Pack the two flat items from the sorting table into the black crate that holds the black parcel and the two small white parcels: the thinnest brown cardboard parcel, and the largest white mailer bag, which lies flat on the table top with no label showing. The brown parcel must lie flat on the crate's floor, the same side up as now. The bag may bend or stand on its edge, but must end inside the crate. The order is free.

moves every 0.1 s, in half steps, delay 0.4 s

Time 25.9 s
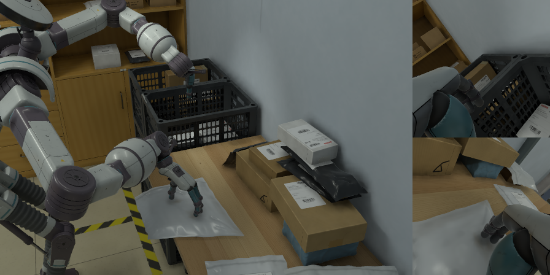C531 R478756563500600500577500436115t520489652i530624654m506625654e407678479 L478712729504597525494526403081t521495653i530392655m506394654e391625755

R539428445t500501500 L463494397509530497500t500495500i500504500m500502500e526482459
R544436436t500501500 L462498399509530497500t500502500i500499500m500499500e529488456
R549440430 L464498400507530497500e529488452
R551444429 L462504399507532497500i500498500e532494446
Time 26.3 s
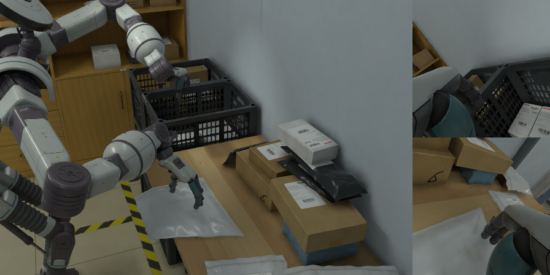C531 R479745560500600500577500436108t521493653i530622655m506622654e405672477 L470708708513594531472533410072t521489653i530396655m506396654e394620749

R551444431 L462506399507532495500e533492444
R551442431 L462512401507532495500e535500439
R551446431 L462518401505532495500e536508437
R553442429 L464522404505534493500e535506428
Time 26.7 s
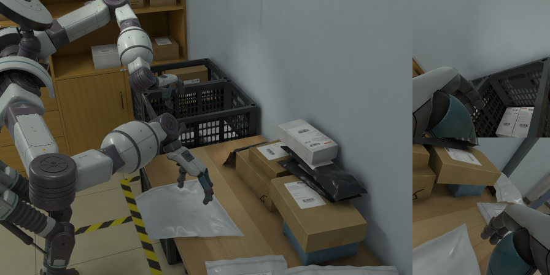C531 R489730547500600500577500436107t521495653i529621655m506622654e400662472 L463707686523591533454540421070t521487653i530397655m506396654e400616739

R551444431 L463530406505534493500e536512424
R549444430 L463532406503534490500e535520426
R548444432 L463536408501534490500e532524418
R546452438 L463544412501534490500e532554434
